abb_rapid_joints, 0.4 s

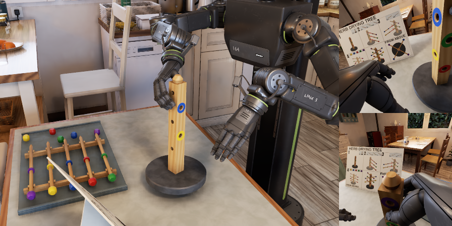R joints 86 3 -82 73 56 -49 92, 610 191 262, -2 67 -75, 100 1 -2, 26, tips 9 20 104, 19 58 105, 4 60 106, -11 61 103, -24 53 92. L joints 24 51 -13 114 44 -78 54, 543 304 161, 12 -32 -94, -94 -35 0, 81, tips 13 10 103, 18 -89 104, 3 -89 105, -11 -90 102, -24 -88 86. Torso joints 699. Base. Camera 1090 822 611, -53 -73 -44, -81 59 0
T_ROB_R: MoveAbsJ [86.3,3.2,-82.4,72.5,56.5,-49.3,92.0], vmax, fine, tool0;
T_ROB_R: g_MoveTo 26.0;
T_ROB_R: Set_thumb [9.2,20.4,104.3];
T_ROB_R: Set_index [18.6,58.1,105.5];
T_ROB_R: Set_middle [3.6,59.8,105.9];
T_ROB_R: Set_ring [-10.7,61.3,102.9];
T_ROB_R: Set_little [-23.6,53.3,92.1];
T_ROB_L: MoveAbsJ [23.8,51.3,-13.1,113.6,44.2,-77.9,54.4], vmax, fine, tool0;
T_ROB_L: g_MoveTo 80.6;
T_ROB_L: Set_thumb [12.7,10.3,103.3];
T_ROB_L: Set_index [17.7,-89.0,104.3];
T_ROB_L: Set_middle [3.3,-89.5,105.3];
T_ROB_L: Set_ring [-10.5,-90.1,102.1];
T_ROB_L: Set_little [-23.6,-87.9,85.7];
Set_torso [698.9];
Set_base [0.0,0.0,0.0];

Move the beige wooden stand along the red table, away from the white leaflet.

T_ROB_R: MoveAbsJ [90.2,-6.2,-87.0,61.9,54.1,-49.2,101.2], vmax, fine, tool0;
T_ROB_R: g_MoveTo 11.1;
T_ROB_R: Set_thumb [16.5,55.1,88.6];
T_ROB_R: Set_index [17.3,38.1,98.3];
T_ROB_R: Set_middle [4.1,47.6,101.4];
T_ROB_R: Set_ring [-10.1,55.1,101.4];
T_ROB_L: MoveAbsJ [23.7,51.3,-13.1,114.0,44.2,-78.0,54.6], vmax, fine, tool0;
